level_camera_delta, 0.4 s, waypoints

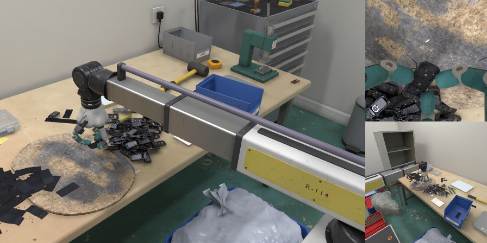R -236 712 976, 1 100 1, -74 0 67, 26, tips 0 -24 132, 16 12 130, -16 12 130. Camera 781, 3 53 85, 100 -6 0

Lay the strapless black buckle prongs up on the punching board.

R421500454500500500485t500505498i499496498m501496498
